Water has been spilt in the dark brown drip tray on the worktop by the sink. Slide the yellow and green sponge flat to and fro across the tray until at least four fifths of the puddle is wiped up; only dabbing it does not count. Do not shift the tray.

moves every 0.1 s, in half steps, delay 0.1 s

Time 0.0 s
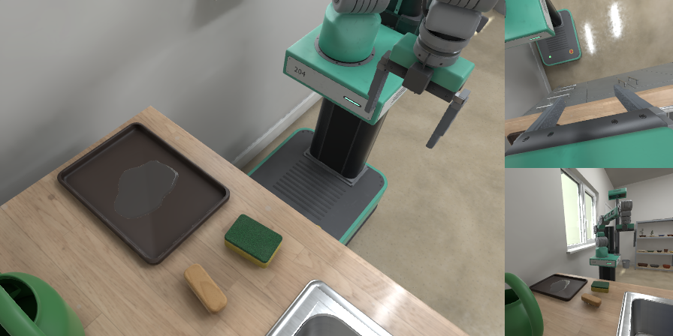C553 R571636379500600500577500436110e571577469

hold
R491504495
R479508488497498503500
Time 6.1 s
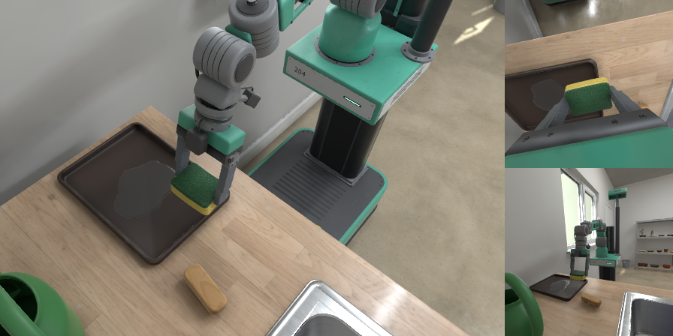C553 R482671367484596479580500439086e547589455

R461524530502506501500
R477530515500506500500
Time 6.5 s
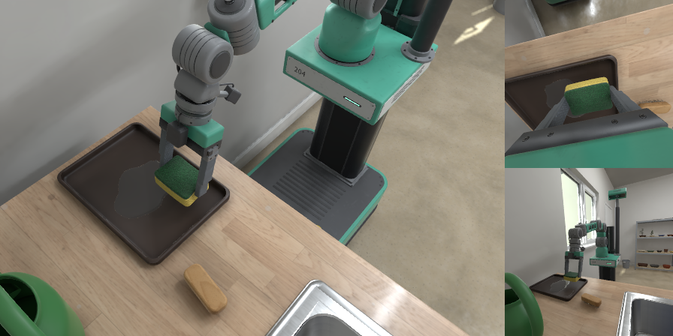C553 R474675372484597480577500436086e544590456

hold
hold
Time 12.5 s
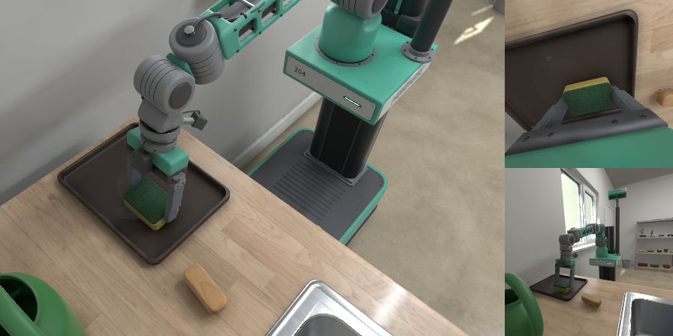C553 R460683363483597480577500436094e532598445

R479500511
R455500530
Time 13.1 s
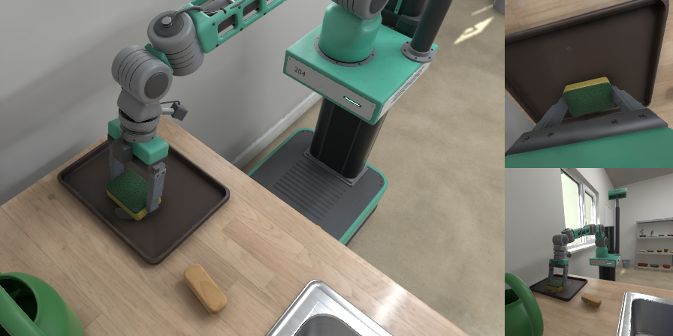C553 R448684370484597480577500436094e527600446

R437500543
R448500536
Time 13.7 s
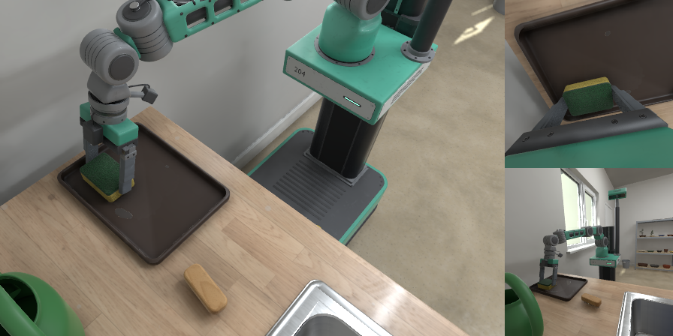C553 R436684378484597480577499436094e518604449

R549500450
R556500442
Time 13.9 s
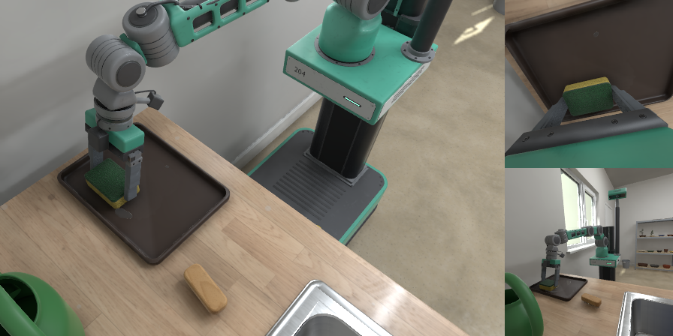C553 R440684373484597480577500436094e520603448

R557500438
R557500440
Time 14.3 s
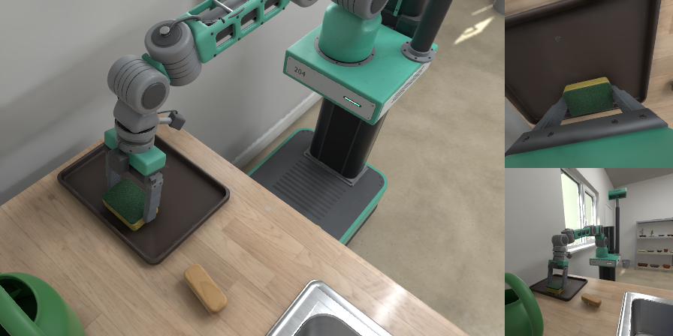C553 R451684361484597480577500436094e525603442

R533500463
R518498481
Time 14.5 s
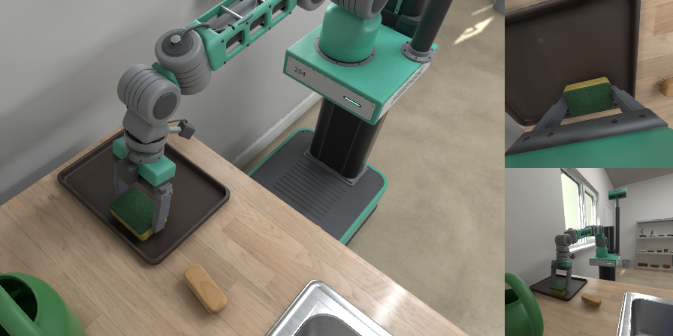C553 R455684357483597480577500436094e527603440

hold
R500500500
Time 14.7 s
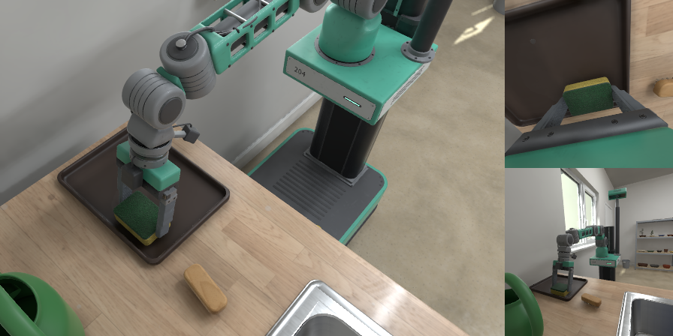C553 R457683355483597480577500436094e528603439

hold
hold
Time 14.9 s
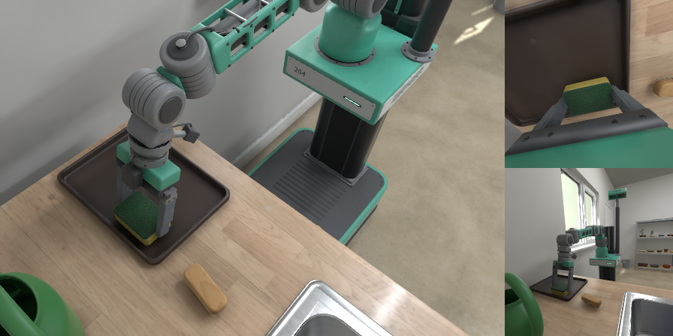C553 R457684355484597480577500436094e528603439

R499500502500500500490
hold
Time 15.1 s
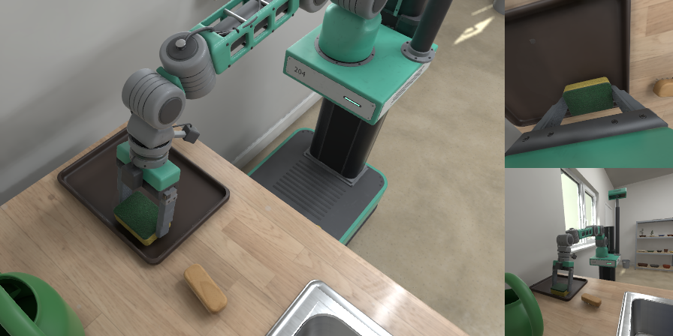C553 R457684355484597480577500436094e528603439

R500500500
hold
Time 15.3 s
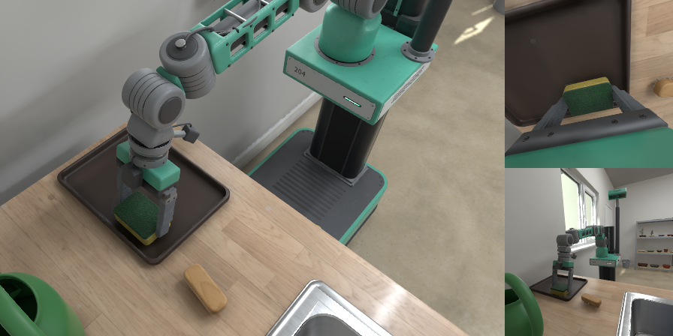C553 R457684355484597480577500436093e528603439

hold
hold
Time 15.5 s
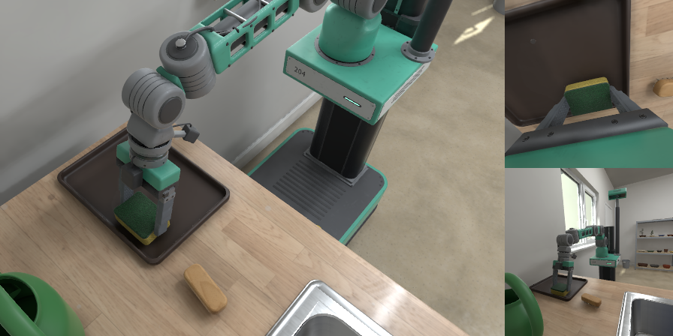C553 R457683355484597480577500436086e528603439

R500498500
R500484500
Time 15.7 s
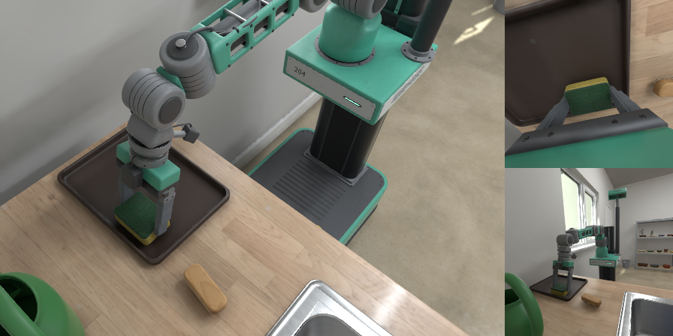C553 R457683355484597480577500436085e528603439

R502466501
R507448498
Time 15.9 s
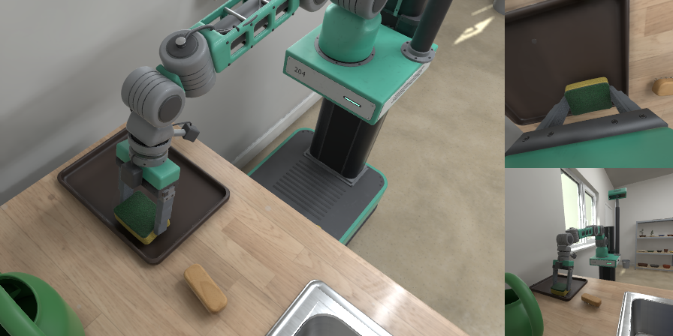C553 R457682355484597480577500436085e528603439

R516440497500498500500
R534450494500496500500
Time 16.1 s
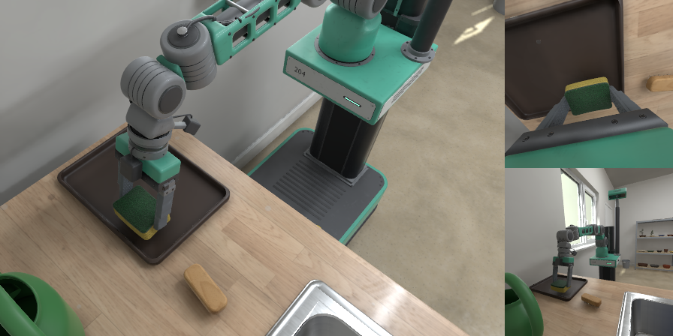C553 R458676355484597480577500436085e528601439

R557470491500494500500
R582488486500494500500
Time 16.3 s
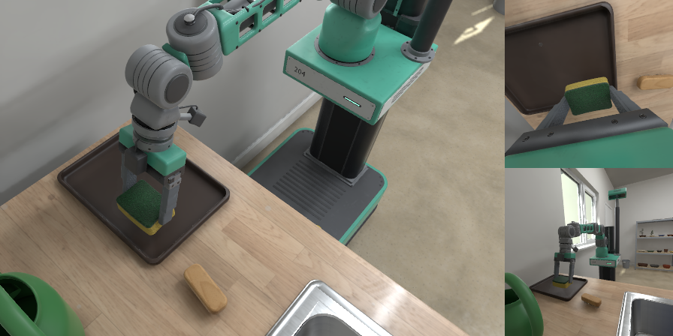C553 R462672355484597480578500438085e530598440

R600496484500494500500
R610500481500494500500
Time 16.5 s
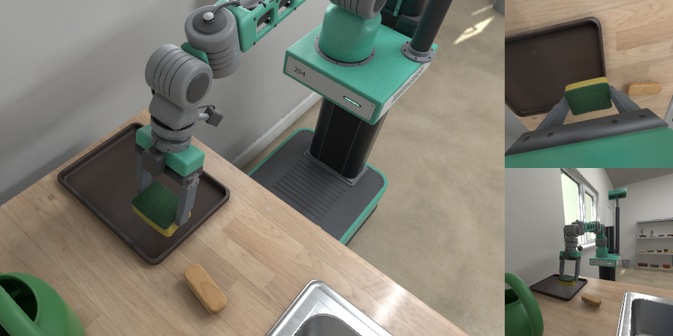C553 R470671353484596479579500439085e535594441

R610500481501494498500
R611500482501494498500
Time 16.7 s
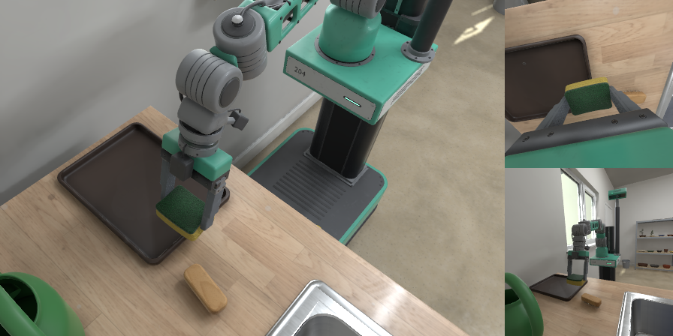C553 R481671351484596478581500441085e540591443

R611500482501494498500
R604502484500494500500
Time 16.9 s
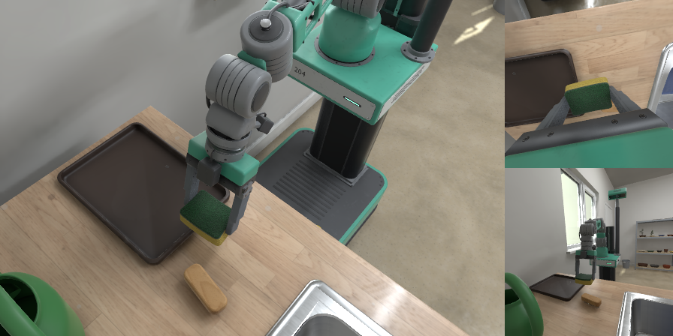C553 R493671349485596478582500442085e545588444

R591506485500494500500
R568520489501494498500
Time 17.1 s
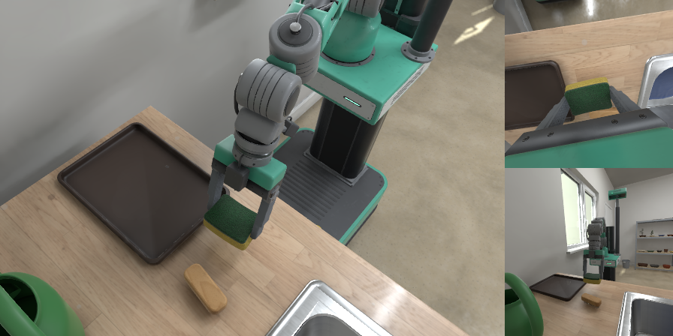C553 R503671348485596478583500444085e550586445

R543532493501496498500
R520548497501496498500
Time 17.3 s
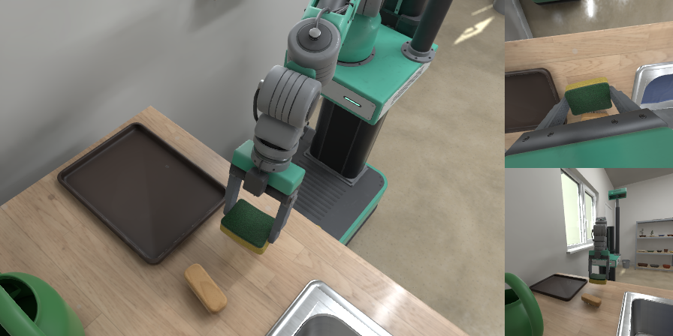C553 R509673347486596478584500446085e553585445

R507554498500496500500
R500548500
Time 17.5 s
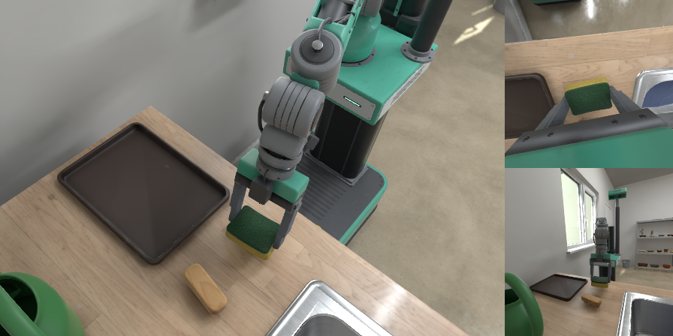C553 R511678346486597478585500447085e553586445

R500534500
R500518500
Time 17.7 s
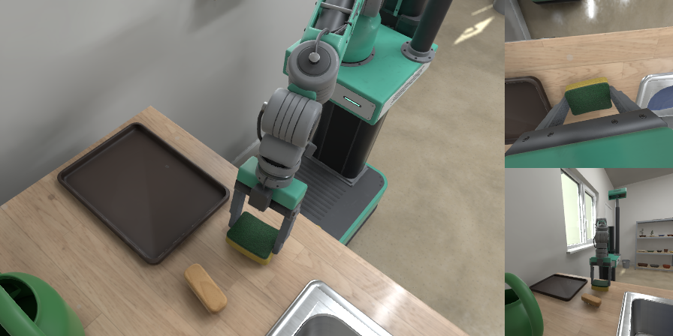C553 R511683346486597478585500447085e553588444

hold
hold
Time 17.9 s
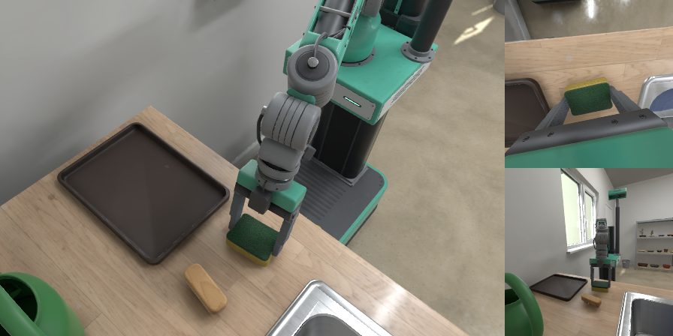C553 R511684346486597478585500447085e553588443

hold
R500500500500500500524
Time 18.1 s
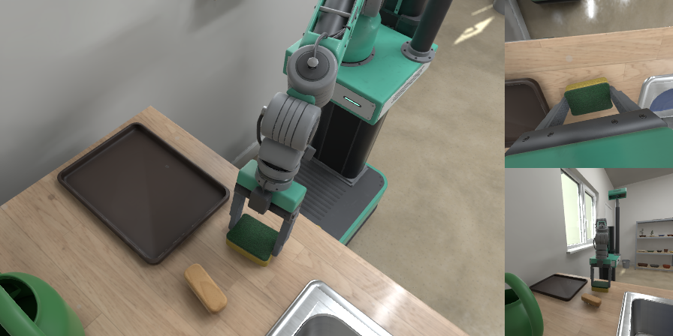C553 R511685346486597478585500447085e553588443

hold
hold
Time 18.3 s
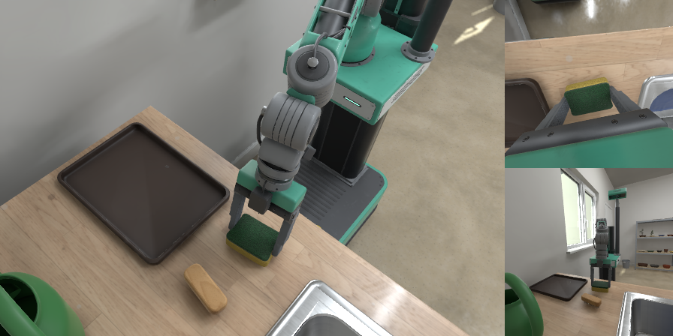C553 R511684346486597478585500447085e553588443

hold
hold
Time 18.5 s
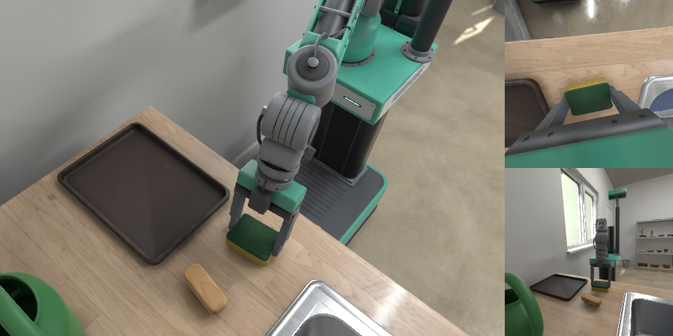C553 R511684346486597478585500447086e553588443

hold
hold
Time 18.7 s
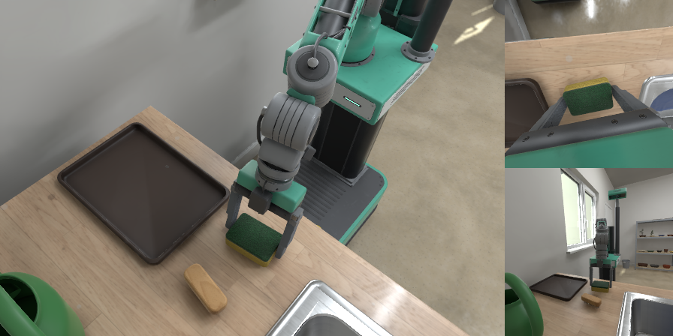C553 R511685346486597478585500447104e553588443

hold
hold
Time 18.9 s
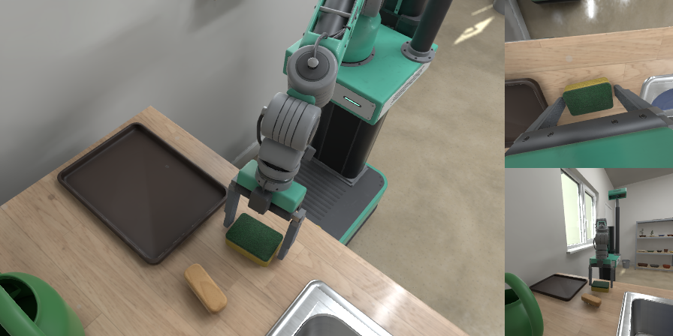C553 R511685346486597478585500447109e553588443

hold
R500498500
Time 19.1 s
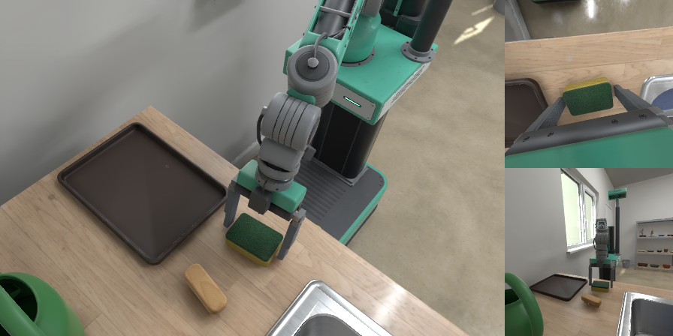C553 R511685346486597478585500447109e553588443

hold
R500488500
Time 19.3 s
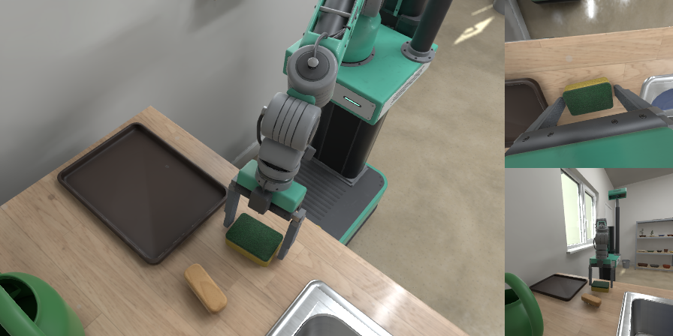C553 R511684346486597478585500447109e553588443

R499474502
R499450502
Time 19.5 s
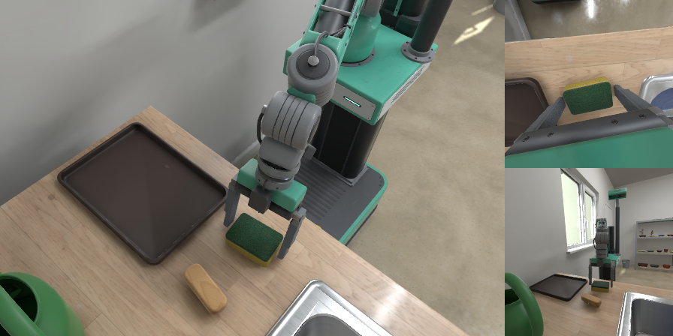C553 R511683346486597478585500447109e553588443

R502428505
R507414515
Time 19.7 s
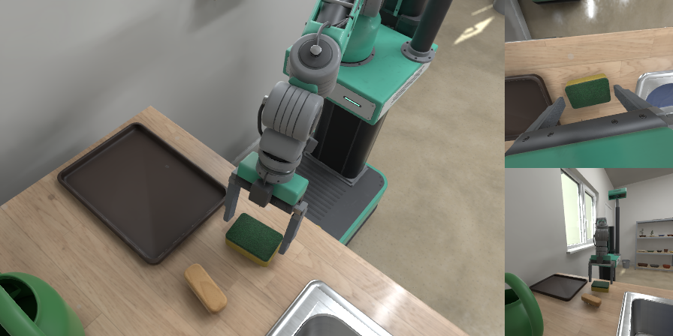C553 R511678347486597478585500447109e553587445

R513406533
R521410546
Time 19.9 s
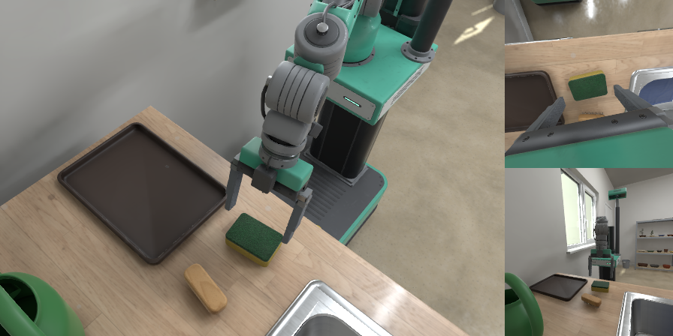C553 R512668348486596478585500447109e554583447

R525414554
R522428549
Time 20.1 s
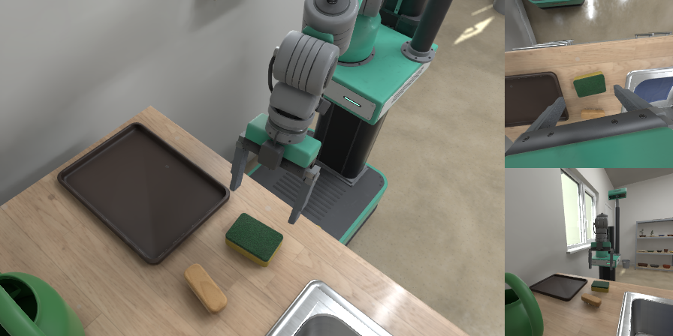C553 R514659353486596477585500447109e556579453

R516448538
R511470523
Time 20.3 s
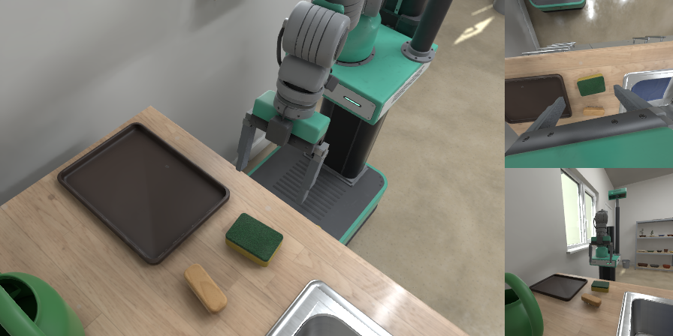C553 R516652358486596477585500447109e559575458

R505486510
hold
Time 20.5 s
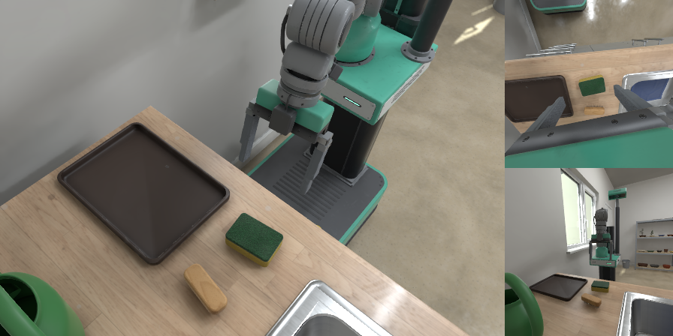C553 R517650360486596477585500447109e560573461

hold
hold
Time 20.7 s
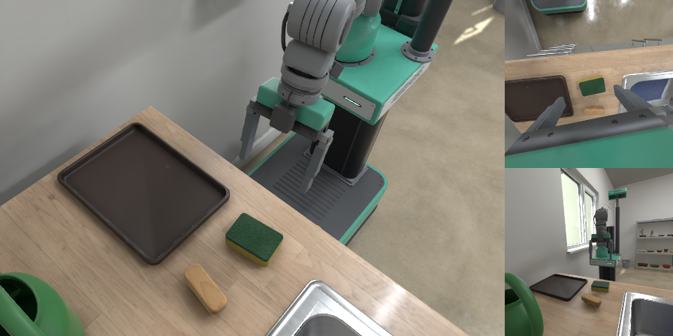C553 R517649360486597478585500447109e560573462

hold
hold
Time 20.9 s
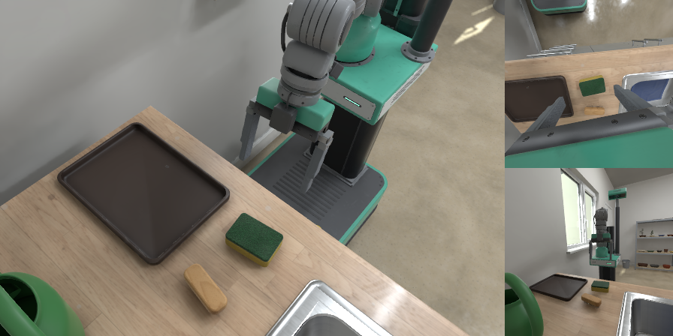C553 R517649360486597478585500447109e560573461

hold
hold
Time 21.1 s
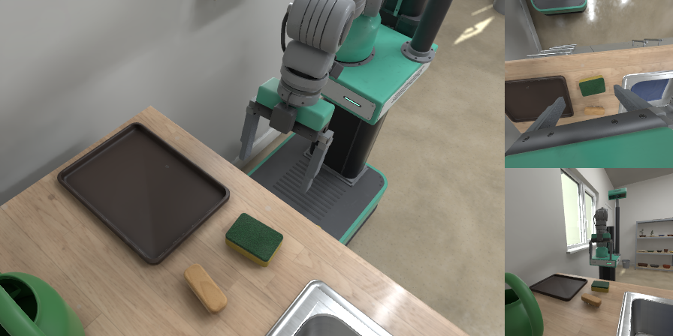C553 R517649360486597478585500447109e560573461

hold
hold
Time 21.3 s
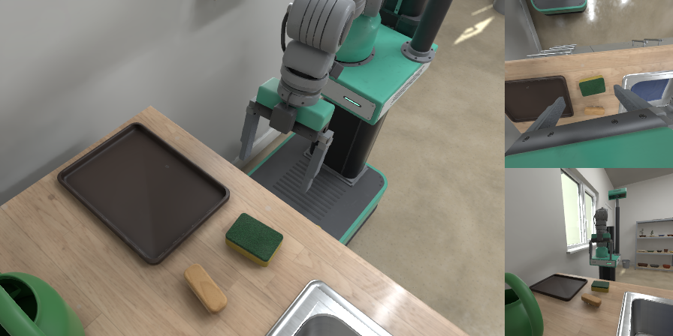C553 R517649360486597478585500447109e560573461

hold
hold
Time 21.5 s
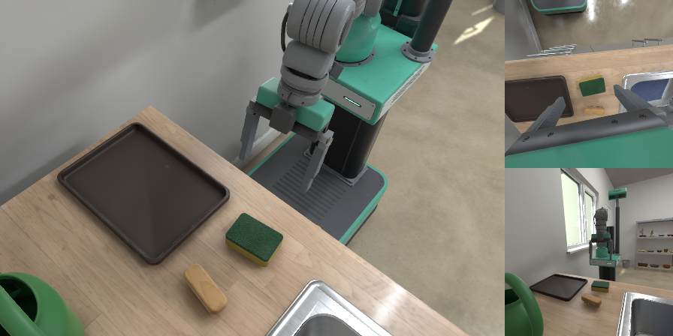C553 R517649360486597478585500447109e560573461

hold
hold
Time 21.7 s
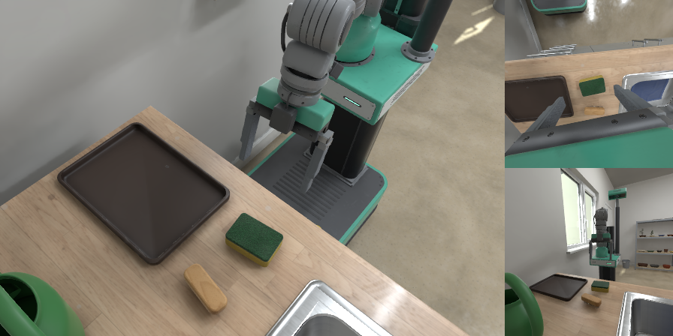C553 R517649360486597478585500447109e560573461

hold
hold
